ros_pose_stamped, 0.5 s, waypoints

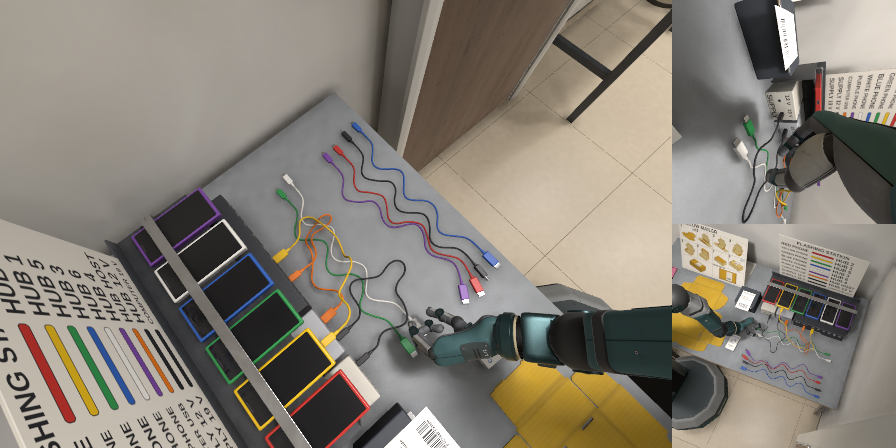R 471 406 73, 65 0 -76, 8 100 6, 13, tips 15 27 125, 15 66 125, 6 44 74. Base. Camera 521 519 719, 27 -15 -95, -62 -79 -5
pose: {position: {x: 0.4707, y: 0.4056, z: 0.0726}, orientation: {x: 0.047, y: 0.936, z: 0.015, w: 0.348}}
gripper: {position: 0.0134}
thumb: {thumb_x: 0.0155, thumb_y: 0.0266, thumb_z: 0.1249}
index: {index_x: 0.0151, index_y: 0.0663, index_z: 0.1254}
middle: {middle_x: 0.0063, middle_y: 0.0437, middle_z: 0.0740}
base: {forward: 0.0000, left: 0.0000, turn_left: 0.000}

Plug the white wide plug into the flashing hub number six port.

pose: {position: {x: 0.4622, y: 0.4107, z: 0.0100}, orientation: {x: -0.001, y: 0.927, z: 0.002, w: 0.374}}
gripper: {position: 0.0135}
index: {index_x: 0.0156, index_y: 0.0668, index_z: 0.1256}
middle: {middle_x: 0.0063, middle_y: 0.0436, middle_z: 0.0741}
